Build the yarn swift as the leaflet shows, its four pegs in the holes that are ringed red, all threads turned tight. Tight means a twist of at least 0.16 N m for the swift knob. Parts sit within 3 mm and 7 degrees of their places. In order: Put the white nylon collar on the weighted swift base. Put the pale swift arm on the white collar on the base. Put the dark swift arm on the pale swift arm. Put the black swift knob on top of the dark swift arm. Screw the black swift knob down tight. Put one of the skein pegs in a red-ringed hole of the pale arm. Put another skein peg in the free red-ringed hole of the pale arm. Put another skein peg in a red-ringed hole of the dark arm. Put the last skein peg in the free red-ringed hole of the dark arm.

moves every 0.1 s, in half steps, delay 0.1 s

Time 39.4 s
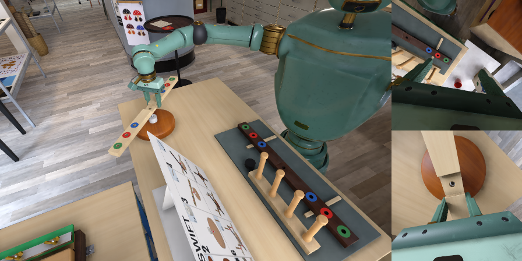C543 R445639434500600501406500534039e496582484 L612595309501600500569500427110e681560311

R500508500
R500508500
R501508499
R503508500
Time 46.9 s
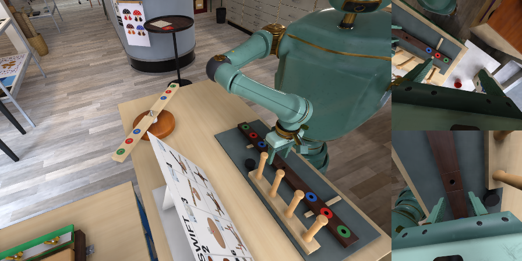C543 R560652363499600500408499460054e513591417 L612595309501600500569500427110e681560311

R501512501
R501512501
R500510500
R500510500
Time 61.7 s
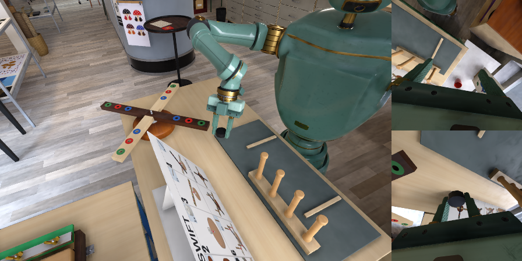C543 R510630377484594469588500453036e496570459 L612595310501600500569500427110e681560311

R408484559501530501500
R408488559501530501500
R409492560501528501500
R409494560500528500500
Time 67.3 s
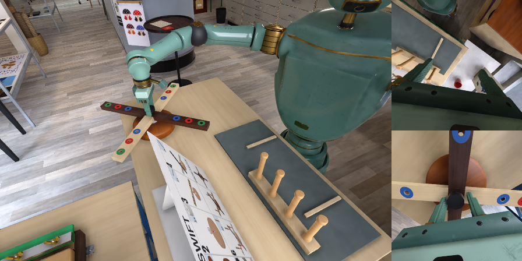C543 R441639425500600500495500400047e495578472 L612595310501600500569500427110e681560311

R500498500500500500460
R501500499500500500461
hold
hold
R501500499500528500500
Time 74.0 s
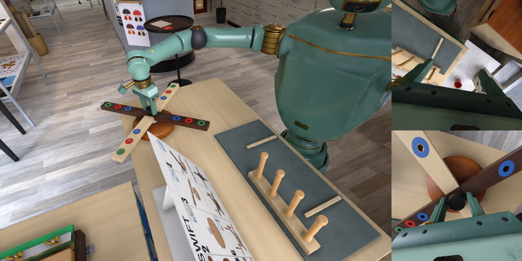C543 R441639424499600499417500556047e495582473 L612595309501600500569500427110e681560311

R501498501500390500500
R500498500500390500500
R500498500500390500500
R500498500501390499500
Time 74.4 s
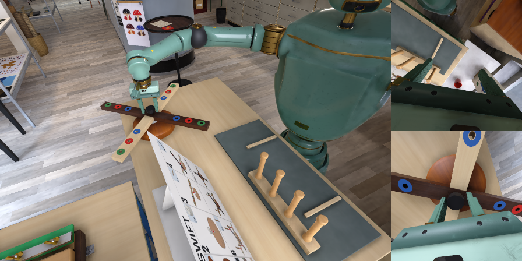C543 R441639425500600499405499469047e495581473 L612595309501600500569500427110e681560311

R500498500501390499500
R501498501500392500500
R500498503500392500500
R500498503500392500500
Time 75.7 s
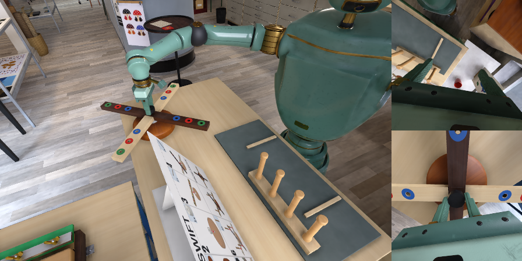C543 R441639425500600500490500401036e495579472 L612595310501600500569500427110e681560311

R501500499500576500500
R500500497500602500500
R501500496500610500500
R501500496499612501500
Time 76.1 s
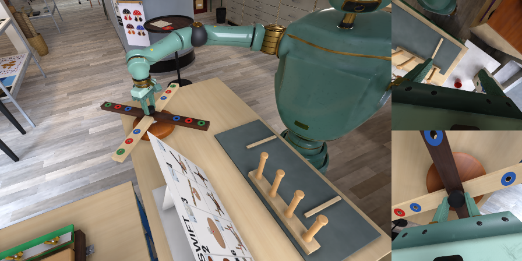C543 R441639425500600500439500421036e495580472 L612595310501600500569500427110e681560311

R500500494499612501500
R500500494499612501500
R498500493499612501500
R497500492499612501500
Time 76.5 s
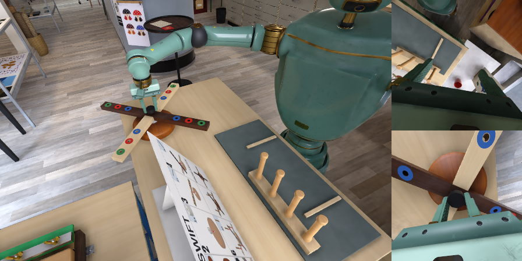C543 R442639426500600500401500490036e495581473 L612595310501600500569500427110e681560311

R495500493499610501500
R494500492499610501500
R493502493499612504500
R494502495499612504500
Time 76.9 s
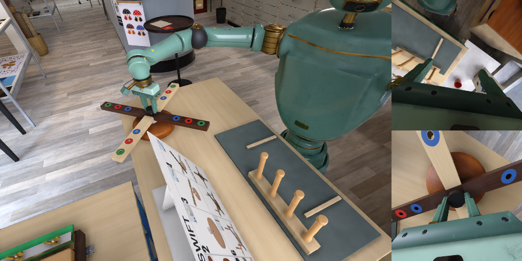C543 R442639425501600500423501564036e495582473 L612595310501600500569500427110e681560311

R493502496499612504500
R493502496500612503500
R491502498500612503500
R491502498502610504500
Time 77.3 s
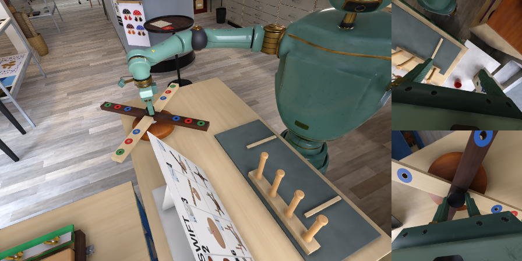C543 R442639425500600499494501600036e495584473 L612595310501600500569500427110e681560311

R492502500503612503500
R493502502501612501500
R493502502501612501500
R494502503501612501500
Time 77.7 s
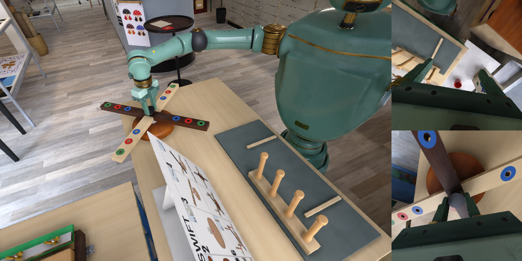C543 R442639424499600499568501574036e494586473 L612595309501600500569500427110e681560311

R494502503501612501500
R496502504503612500500
R497504506503612500500
R499504504500580500500
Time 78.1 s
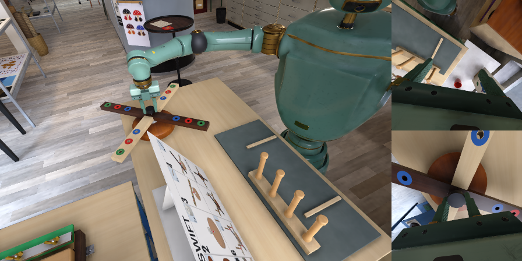C543 R441639424499600500600501502036e494588473 L612595309501600500569500427110e681560311

R500504506500536500500
R500504506501510499500
hold
hold
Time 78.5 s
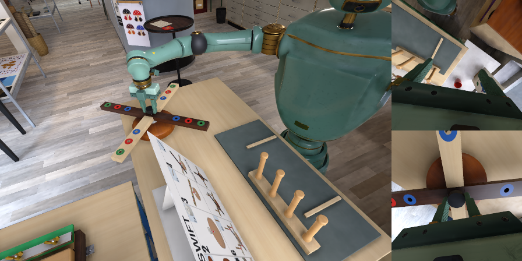C543 R441639424499600500597501477036e494588472 L612595309501600500569500427110e681560311

R500500503500500500500
hold
hold
R500500503
hold
R501498501
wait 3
R501498501500500500514
R501498501500500500511
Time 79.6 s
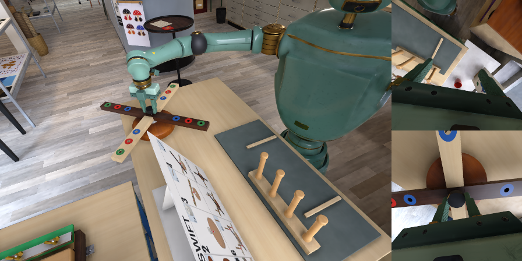C543 R441639424499600500597501477036e494588473 L612595309501600500569500427110e681560311

hold
R500500500
R500500500500484500500
R502502504501442499500
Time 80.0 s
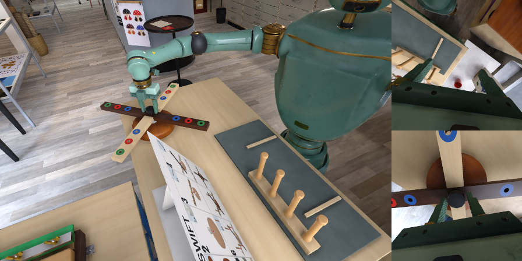C543 R441639424499600500597501478047e494588472 L612595310501600500569500427110e681560311

R500502506503406500500
R500500503500392500500
R500498500500390500500
R500498500500390500500
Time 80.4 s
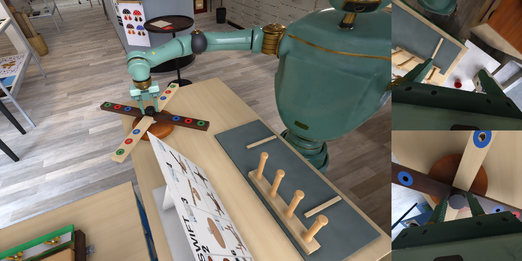C543 R441639425499600500590501543047e494586473 L612595309501600500569500427110e681560311

R500498500500390500500
R501500501500388500500
R501498501500388500500
R500498500500390500500
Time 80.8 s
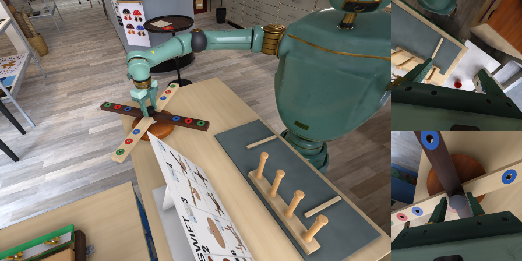C543 R441639424499600500531500595047e495585473 L612595309501600500569500427110e681560311

R500498500500390500500
R500498500500390500500
R500498500500390500500
R500498500500390500500
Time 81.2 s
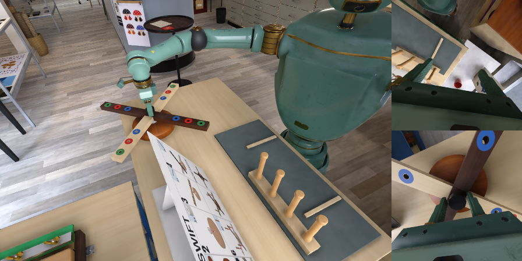C543 R441639424499600500452500588047e495583473 L612595309501600500569500427110e681560311

R500498500500388500500
R500498500500388500500
R501500501500390500500
R501498501500390500500
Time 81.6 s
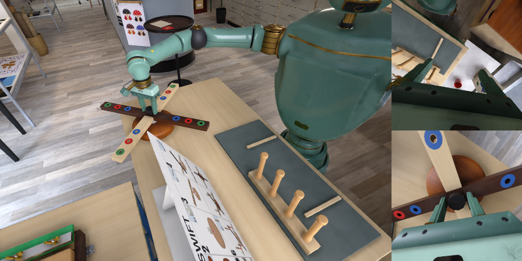C543 R441639424499600499403499526047e495582473 L612595309501600500569500427110e681560311

R500498500500390500500
R500498500500390500500
R500500500500388500500
R500498500500388500500
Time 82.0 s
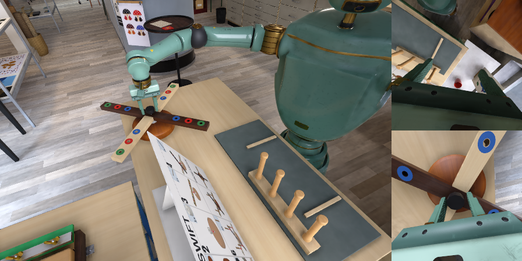C543 R441639424499600499415499448047e495580472 L612595309501600500569500427110e681560311

R501498501503390500500
R501498501501390501500
R500498500500406500500
R500498500500448500500
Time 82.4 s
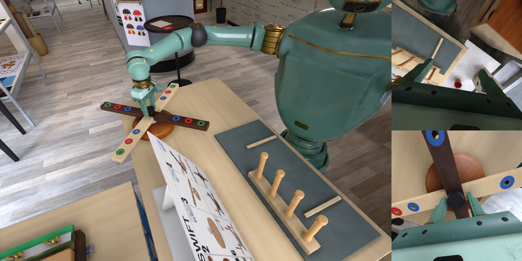C543 R441639424499600499479499402047e495579472 L612595309501600500569500427110e681560311

hold
hold
R501498501500500500460
R501500501500500500460
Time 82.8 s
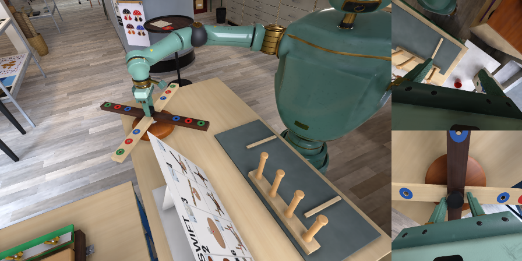C543 R441639424499600500493499400047e495579472 L612595309501600500569500427110e681560311

R501500501500500500460
R501500499500500500490
R501500499499518499490
R501500499499558499490
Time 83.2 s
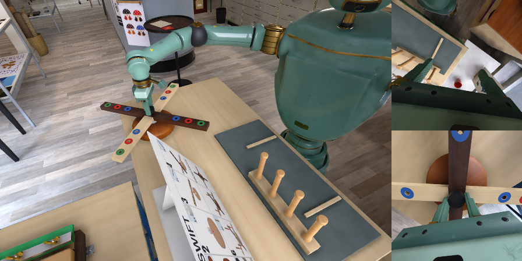C543 R441639425499600500492500400036e495579472 L612595310501600500569500427110e681560311

R501500496500594500500
R501500496497610500500
R501500496497612500500
R500500494499610501500
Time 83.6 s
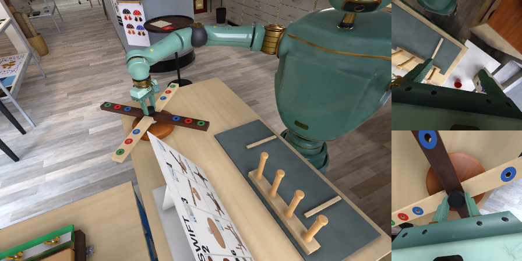C543 R441639425500600500440500420036e495580472 L612595310501600500569500427110e681560311

R500500494499610501500
R498500493497612503500
R498500493497612503500
R498500493497612503500
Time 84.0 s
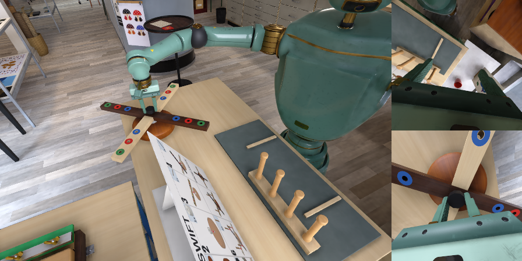C543 R441639425500600500400500499036e495581473 L612595310501600500569500427110e681560311

R497500492497612503500
R495502493497610503500
R495502493499610504500
R494502495499612504500
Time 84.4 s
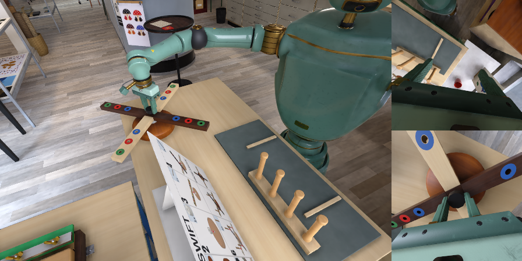C543 R442639425500600500430500571036e495583473 L612595310501600500569500427110e681560311

R493502493499612504500
R494502495500612503500
R493502496500610503500
R493502496500610503500
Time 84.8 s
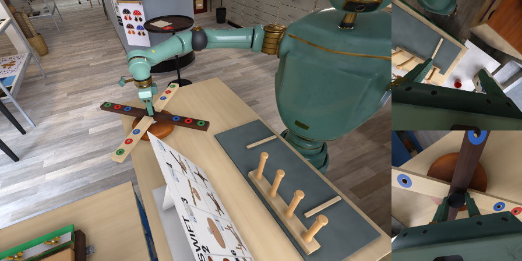C543 R442639425500600499503501600036e495585473 L612595310501600500569500427110e681560311

R494502497500612503500
R493502499501612501500
R493502499501612501500
R494502500501612501500
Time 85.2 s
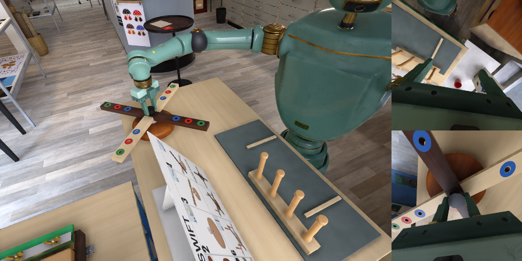C543 R441639424499600499574501567036e494586473 L612595310501600500569500427110e681560311

R496502499501612501500
R497504500501612501500
R499504501501594501500
R499504501501554499500
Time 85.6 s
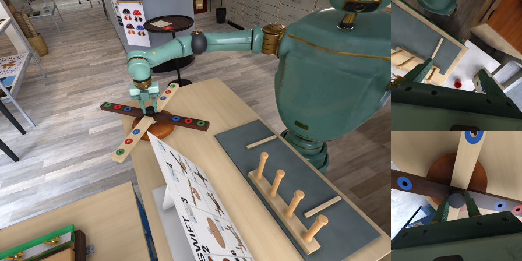C543 R441639424499600500600501494036e494588473 L612595310501600500569500427110e681560311

hold
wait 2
R500500500500500500500
hold
hold
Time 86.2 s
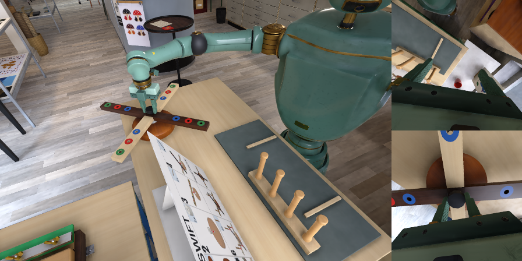C543 R441639424499600500598501479036e494588472 L612595310501600500569500427110e681560311

hold
R499500501500500500514
R499500501500500500511
hold
hold
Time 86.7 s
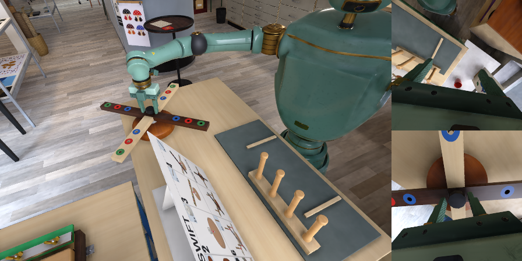C543 R441639424499600500598501480050e494588472 L612595309501600500569500427110e681560311

R503498500500490500500
R501500501500452500500
R500502503500412500500
R500500503501394501500
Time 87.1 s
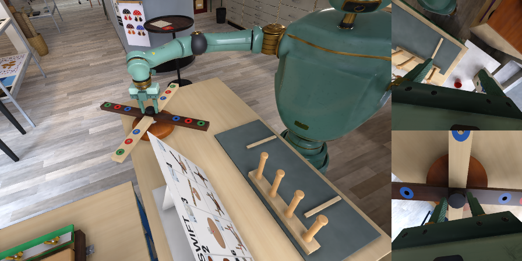C543 R441640424499600500599501513047e494588472 L612595309501600500569500427110e681560311

R500498500501392501500
R500498500500390500500
R500498500501390499500
R501498501500390500500
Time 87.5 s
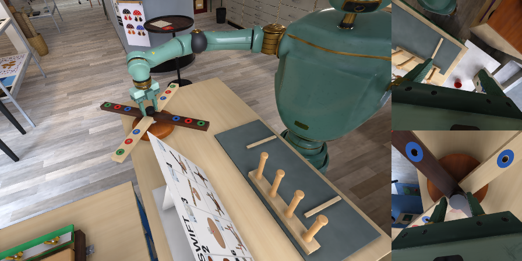C543 R441640424499600500560500580047e494586472 L612595310501600500569500427110e681560311

R501498501500390500500
R501498501500390500500
R500496500500390500500
R500498500500390500500
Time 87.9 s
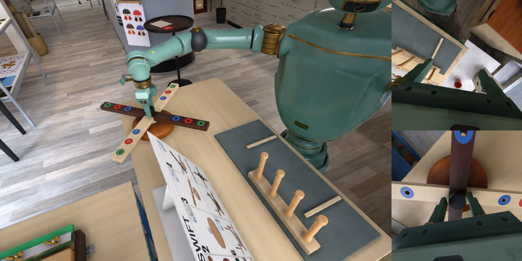C543 R441639424499600500483500599047e495584473 L612595309501600500569500427110e681560311

R500498500500390500500
R500498500500390500500
R500498500500390500500
R501498501501390501500
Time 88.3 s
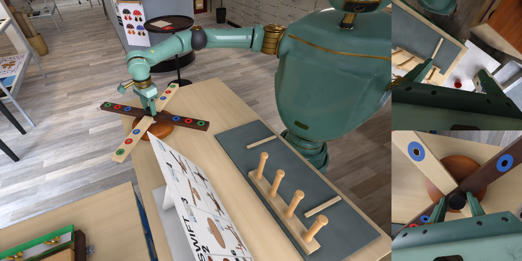C543 R441639424499600499417499556047e495583473 L612595309501600500569500427110e681560311

R501498501500390500500
R501498501501390499500
R500498500501390499500
R500498500500390500500
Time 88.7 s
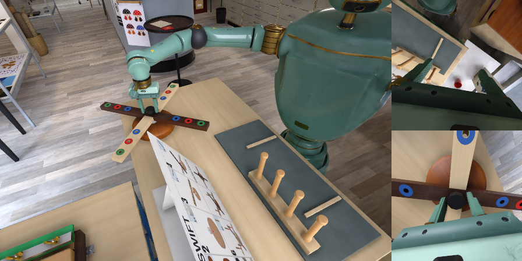C543 R441639424499600500402499479047e495581472 L612595310501600500569500427110e681560311

R500498500500390500500
R501498501500390500500
R501498501500390500500
R501498501501390499500
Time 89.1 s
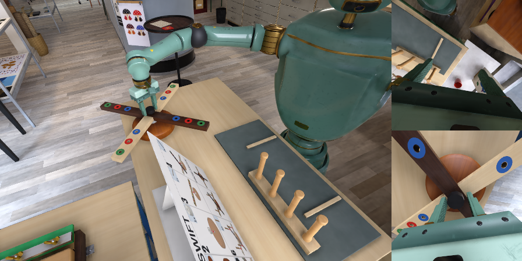C543 R441639424499600499448499415047e495580472 L612595309501600500569500427110e681560311

R500498500503400500500
R500498500500440500500
R501500501500480500500
R500500503500498500500
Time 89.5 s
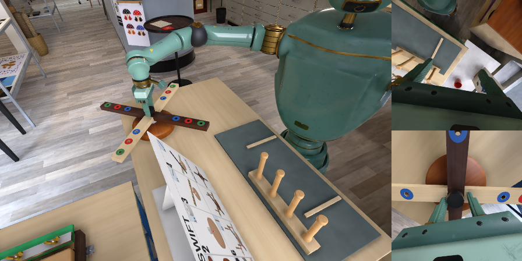C543 R441639424499600500492500400047e495579472 L612595309501600500569500427110e681560311

R500498500500500500460
R500498500500500500460
R501498499500500500464
hold
R501498499500512500500
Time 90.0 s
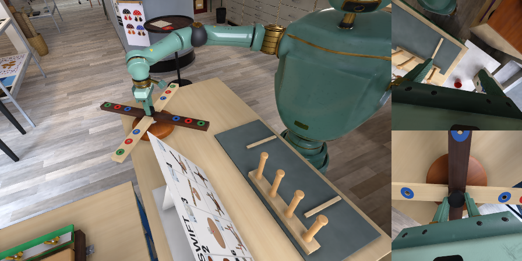C543 R441639425499600500493500400036e495579472 L612595310501600500569500427110e681560311

R501498499500550500500
R501498499499588501500
R503498497499608501500
R501498496499612501500
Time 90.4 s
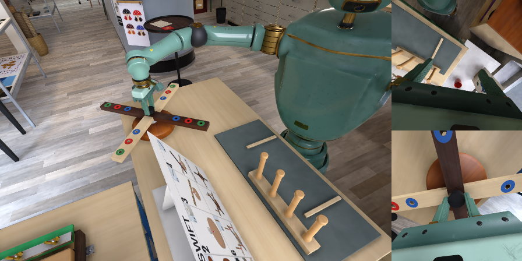C543 R441639425499600500451500413036e495580472 L612595310501600500569500427110e681560311

R501500496499612501500
R500500494499610501500
R500500494497610503500
R498500493497612503500
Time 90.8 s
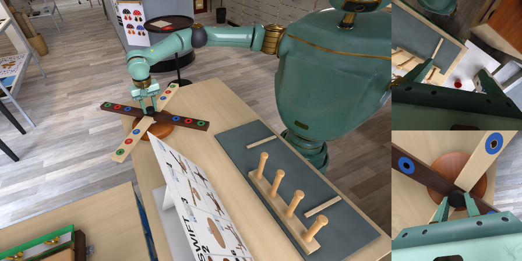C543 R441639425500600500406500465036e495581472 L612595310501600500569500427110e681560311

R498500493497612503500
R497500494497612503500
R495500493499612504500
R495500493499610504500
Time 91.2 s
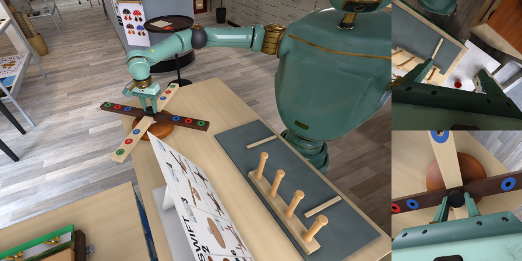C543 R442639425500600500415500553036e495583473 L612595310501600500569500427110e681560311

R494500495499610504500
R494500495499612504500
R493500496500612503500
R493500496502612504500
